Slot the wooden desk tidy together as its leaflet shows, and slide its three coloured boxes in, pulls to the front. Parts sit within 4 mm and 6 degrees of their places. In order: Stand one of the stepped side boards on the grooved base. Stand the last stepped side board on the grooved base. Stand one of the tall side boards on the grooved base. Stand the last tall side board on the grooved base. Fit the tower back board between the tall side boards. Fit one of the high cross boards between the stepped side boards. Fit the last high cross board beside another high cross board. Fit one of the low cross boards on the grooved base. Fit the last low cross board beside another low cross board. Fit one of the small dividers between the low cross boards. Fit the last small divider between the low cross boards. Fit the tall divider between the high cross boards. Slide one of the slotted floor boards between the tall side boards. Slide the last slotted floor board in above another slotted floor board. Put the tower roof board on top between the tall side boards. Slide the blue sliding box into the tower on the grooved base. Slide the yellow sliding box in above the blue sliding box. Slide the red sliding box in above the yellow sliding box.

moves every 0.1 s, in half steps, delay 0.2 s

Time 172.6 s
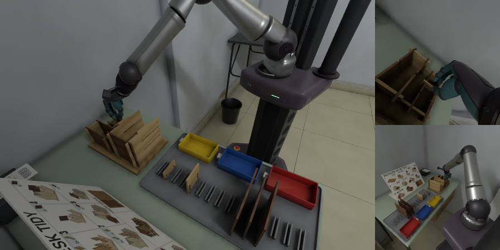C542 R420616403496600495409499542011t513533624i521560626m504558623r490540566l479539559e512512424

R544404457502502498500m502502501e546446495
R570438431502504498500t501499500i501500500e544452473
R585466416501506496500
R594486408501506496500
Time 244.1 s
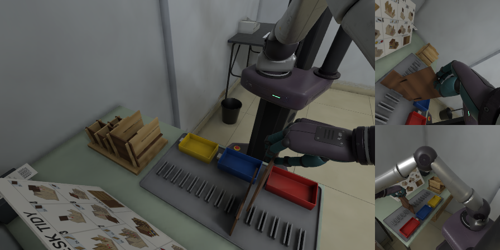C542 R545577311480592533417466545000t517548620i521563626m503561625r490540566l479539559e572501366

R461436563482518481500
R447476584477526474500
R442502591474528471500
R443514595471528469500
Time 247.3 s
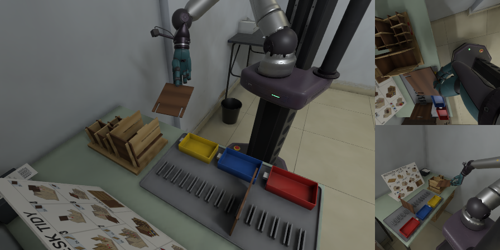C542 R486587410498537407488592537000t518547620i521563626m503560625r490540566l479539559e561512497

R469584559472520503500e507580544
R481610536482514502500e489586535
R488614511e473584528
R490602490e460570514
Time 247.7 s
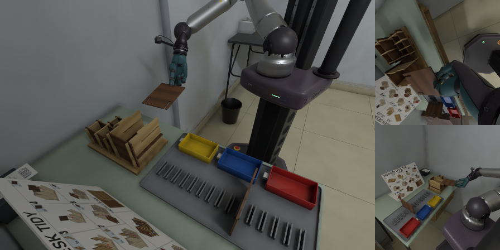C542 R479597422485518403489597520000t518547620i521563626m503560625r490540566l479539559e563527506

R490572482e460546502
R495542485e473520497
hold
hold
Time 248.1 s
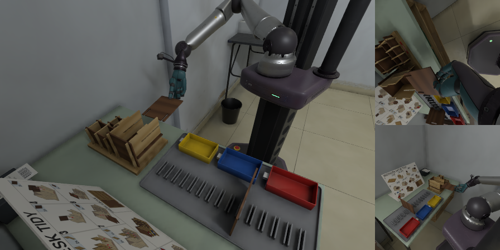C542 R477612421483516403490598518000t518547620i521563626m503560625r490540566l479539559e557537508

hold
hold
hold
hold
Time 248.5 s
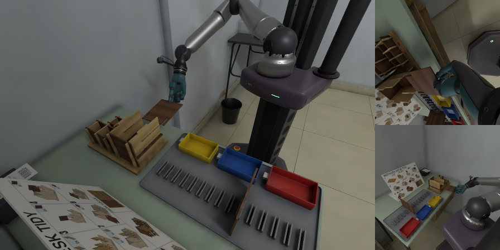C542 R477614421483516403490598518000t518547620i521563626m503560625r490540566l479539559e557537508

R501498496
hold
hold
hold
hold
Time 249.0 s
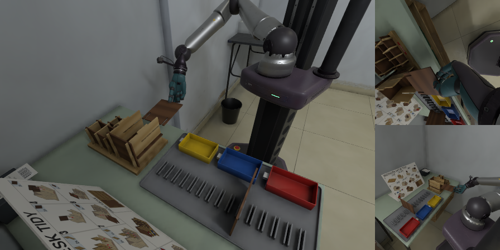C542 R477613420483516403490598518000t518547620i521563626m503560625r490540566l479539559e557537508

R504500497496502511500
R505500497491504518500
R505498497491504518500
hold
R502498498499502504500
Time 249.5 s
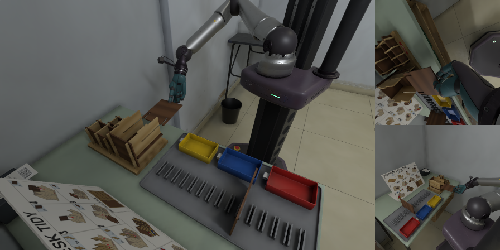C542 R477613420481513403484598516000t518547620i521563626m503560625r490540566l479539559e560541510

hold
hold
hold
hold
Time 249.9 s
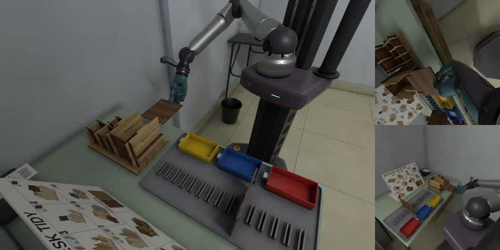C542 R477613420479511403482597515000t518547620i521563626m503560625r490540566l479539559e560541510

hold
R502502500
hold
hold
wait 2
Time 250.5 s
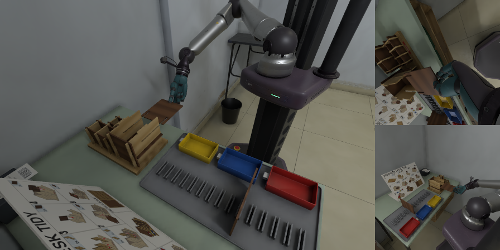C542 R477614420479511403482597515000t518547620i521563626m503560625r490540566l479539559e560541510

R499498496
R498498492
R496498491
R496498491
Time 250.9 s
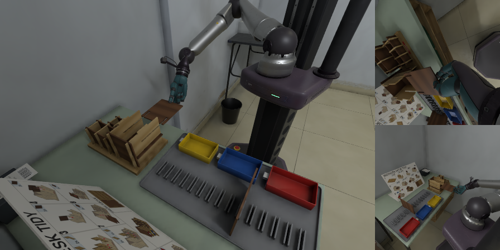C542 R477614420479511403482597515000t518547620i521563626m503560625r490540566l479539559e560541510

hold
hold
hold
hold
